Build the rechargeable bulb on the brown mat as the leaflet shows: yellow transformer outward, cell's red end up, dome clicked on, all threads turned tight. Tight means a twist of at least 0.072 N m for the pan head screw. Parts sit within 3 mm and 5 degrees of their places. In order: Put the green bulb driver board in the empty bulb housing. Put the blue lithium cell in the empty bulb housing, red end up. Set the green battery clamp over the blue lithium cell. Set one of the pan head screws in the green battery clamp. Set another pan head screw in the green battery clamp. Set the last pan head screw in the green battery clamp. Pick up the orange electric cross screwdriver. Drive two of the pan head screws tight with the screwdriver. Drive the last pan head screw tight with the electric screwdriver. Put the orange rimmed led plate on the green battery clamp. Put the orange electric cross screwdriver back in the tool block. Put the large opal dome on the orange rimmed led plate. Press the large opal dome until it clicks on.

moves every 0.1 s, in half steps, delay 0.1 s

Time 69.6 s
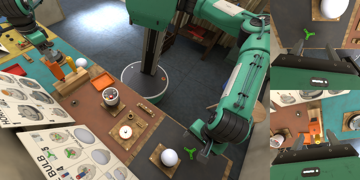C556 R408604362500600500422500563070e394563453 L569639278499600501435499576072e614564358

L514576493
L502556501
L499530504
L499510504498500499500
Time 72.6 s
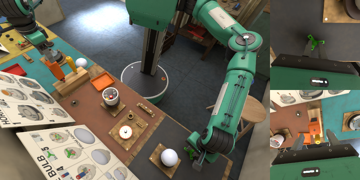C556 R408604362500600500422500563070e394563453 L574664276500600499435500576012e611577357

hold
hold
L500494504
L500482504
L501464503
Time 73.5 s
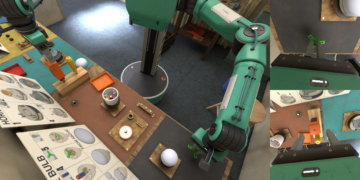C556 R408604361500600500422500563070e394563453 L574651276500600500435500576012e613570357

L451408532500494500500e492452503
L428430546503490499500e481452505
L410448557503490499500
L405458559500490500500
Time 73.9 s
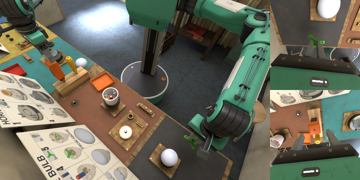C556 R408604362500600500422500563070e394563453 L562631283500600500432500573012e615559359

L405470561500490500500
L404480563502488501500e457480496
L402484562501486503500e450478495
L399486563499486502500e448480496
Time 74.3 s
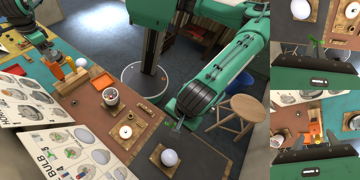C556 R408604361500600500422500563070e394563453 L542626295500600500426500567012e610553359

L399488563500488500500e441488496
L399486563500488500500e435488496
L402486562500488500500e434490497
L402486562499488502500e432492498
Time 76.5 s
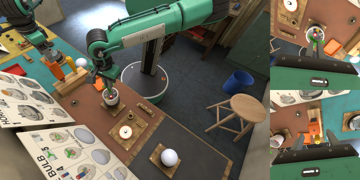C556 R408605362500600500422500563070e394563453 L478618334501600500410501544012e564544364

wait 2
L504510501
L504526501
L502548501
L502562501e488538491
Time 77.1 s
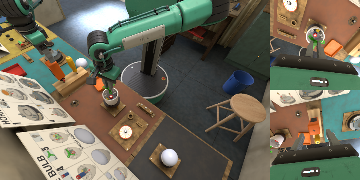C556 R408605362500600500422500563070e394563453 L478621334501600500410501544012e564545363

L502560501499500502500e488532493
L504548501
L504530501
L504520501
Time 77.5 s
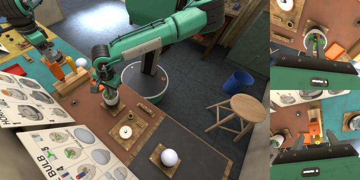C556 R408605362500600500422500563070e394563453 L478633334500600500410500544012e563551362

L502514501
L502512501
L502508501
hold
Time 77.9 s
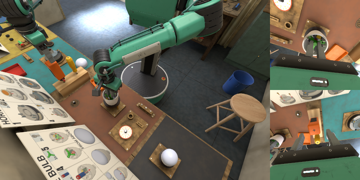C556 R408605362500600500422500563070e394563453 L478637334500600500410500544012e563553361

hold
hold
L501504503502500501510
L501504503502500501507
hold
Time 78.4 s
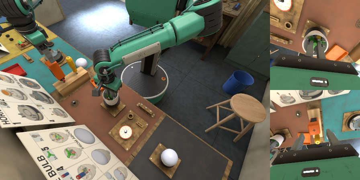C556 R408605362500600500422500563070e394563453 L478637334500600500410500544020e563553361

hold
L503492503
L504486501
L504474501
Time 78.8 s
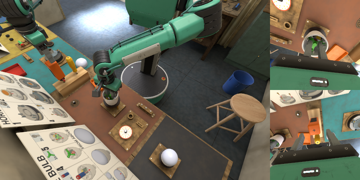C556 R408605362500600500422500563070e394563453 L478637334500600500410500544019e563553361

L504460501
L518452499500498500500e514476503
L545456494500490500500e537468500
L578476488500484500500e563476493
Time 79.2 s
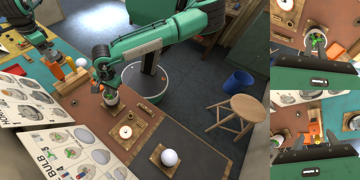C556 R407605362500600500422500563070e394563453 L479630334500600500410500544019e565550362

L601506484500480500500e582490488
L608532483500478500500e585504487
L606550482500476500500e578514488
L601560484500476500500e574526489
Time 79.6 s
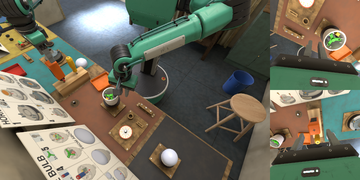C556 R408604362500600500422500563070e394563453 L497630331500600500405500531019e581545360

L596564487500478500500e579550486
L593564488500478500500e575552489
L591564487500480500500
L575552489500484500500e559546498
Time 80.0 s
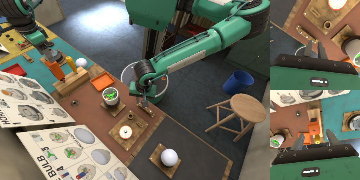C556 R408605362500600500422500563070e394563453 L515642328500600500401500517019e599553358

L554536494501488498500e544544498
L532518496e518524499
L513506499500498500500e503508499
hold
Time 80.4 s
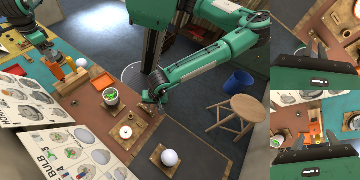C556 R408604361500600500422500563070e394563453 L529652325500600500400500506019e609559358

hold
hold
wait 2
L499496502
hold
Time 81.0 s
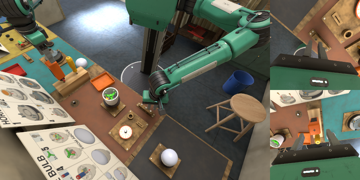C556 R408605362500600500422500563070e394563453 L530652325500600500400500506019e609560358

L499498502
L499498502
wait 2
L499504502
L499512502
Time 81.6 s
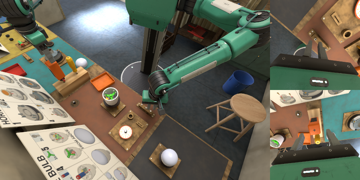C556 R408605362500600500422500563070e394563453 L529652325500600500400500506019e609559358

L499524502
L502530501
L502522501
hold
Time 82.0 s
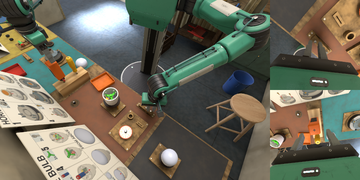C556 R408605362500600500422500563070e394563453 L529658325500600500400500506019e608562357

hold
L500498504500500500482
L501498503
hold
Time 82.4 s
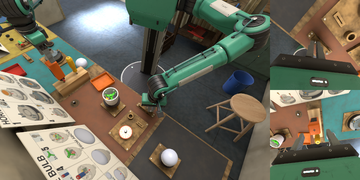C556 R408604362500600500422500563070e394563453 L529658325500600500400500506009e608563357

hold
L501496503
L501482503
L497466503498498499500
L483444504500496500500
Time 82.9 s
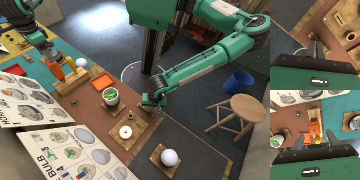C556 R408605361500600500422500563070e394563453 L529657325500600500400500506008e608562357

L466428510500492500500e471464501
L440428515500488500500
L421436520500484500500
L410440520500480500500
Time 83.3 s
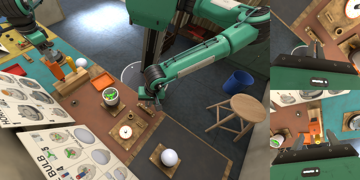C556 R408604362500600500422500563070e394563453 L522644327500600500400500500008e604555358

L410442520500480500500e419476502
L409442522500480500500e418474506
L411442523499480502500e417478508
L407450523499480502500e414486511
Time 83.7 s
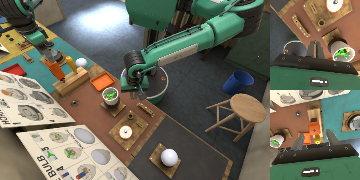C556 R408605362500600500422500563070e394563453 L504632331500600500401500486008e589550358

L405464522500480500500e407498512
L408482521500480500500e406506514
L417498519499480502500
L445514514499486502500
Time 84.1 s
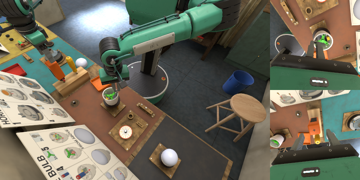C556 R408604362500600500422500563070e394563453 L484625335501600500404501471008e571548361

L475520507
L497514503
hold
hold
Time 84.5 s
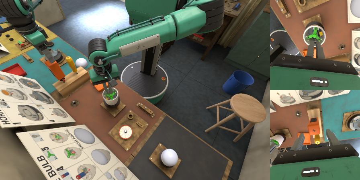C556 R408605362500600500422500563070e394563453 L476628337500600500406500465008e563550362

hold
hold
hold
L504500500
hold
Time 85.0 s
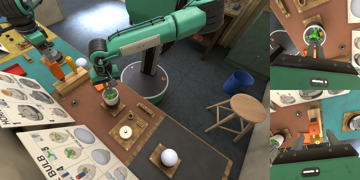C556 R408605362500600500422500563070e394563453 L476628337500600500406500466008e563550362

hold
hold
L509502488
L516508476
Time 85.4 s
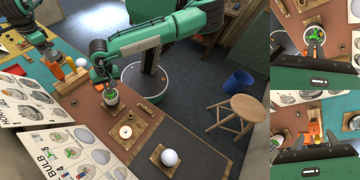C556 R408605362500600500422500563070e394563453 L476628336500600500406500466008e563551362

L519510469500502500500
L516510470
L512512481
L507514494
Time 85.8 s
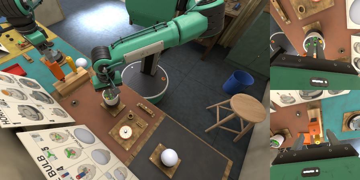C556 R408605362500600500422500563070e394563453 L479631331500600500406500467008e565553361

L504512501
L502510501
L502510501e490504503
L502508501e490504503
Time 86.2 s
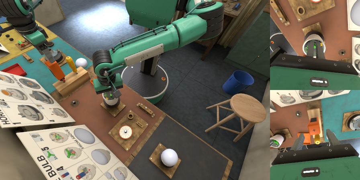C556 R408605362500600500422500563070e394563453 L479634330500600500406500467008e565555360

L501504503
hold
hold
hold
L504498501500500500510
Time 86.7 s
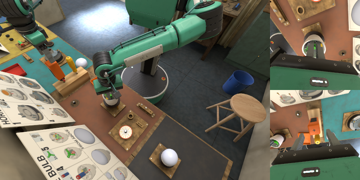C556 R408605362500600500422500563070e394563453 L479635330500600500406500467008e564555361

L504498501500500500505
hold
hold
L502486501
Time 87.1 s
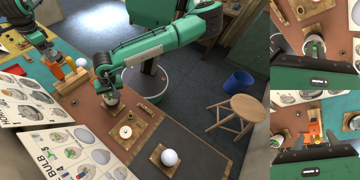C556 R408605362500600500422500563070e394563453 L479635330500600500406500467013e564555361

L502468501
L513454501499504502500
L534454501500510500500
L563474499500518500504
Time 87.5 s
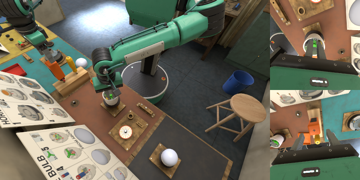C556 R407605362500600500422500563070e394563453 L480630330500600500405500467013e566552361

L586504496500526500500e574492489
L598534496500532500500
L594548497500532500500
L592560496501532498500
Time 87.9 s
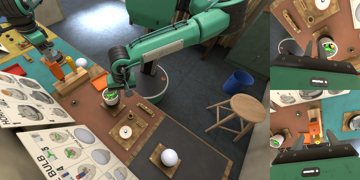C556 R408605362500600500422500563070e394563453 L493629329500600500402500481017e581550359

L588566496501530498500
L581568498500528500500e556530494
L576564498500526500500
L563552499500520500500
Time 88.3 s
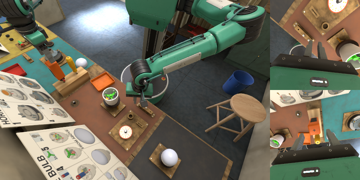C556 R408605362500600500422500563070e394563453 L513643328500600500400500506017e596556357

L546536499500514500500
L526518500500508500500
L510506502
hold
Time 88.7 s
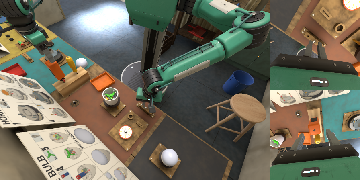C556 R408605362500600500422500563070e394563453 L523652327499600500402499518017e604560357

hold
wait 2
L499498502
hold
hold
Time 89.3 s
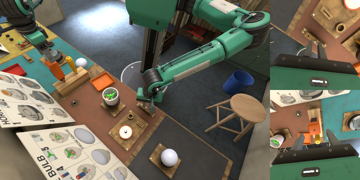C556 R408605362500600500422500563070e394563453 L523652327500600500402500518017e604560357

hold
L501504503
L501514503
L499526502
L499530502
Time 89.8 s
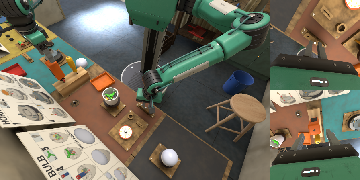C556 R408605362500600500422500563070e394563453 L523654327500600500402500518017e604561357

L501520503
hold
hold
L500498500498500499483
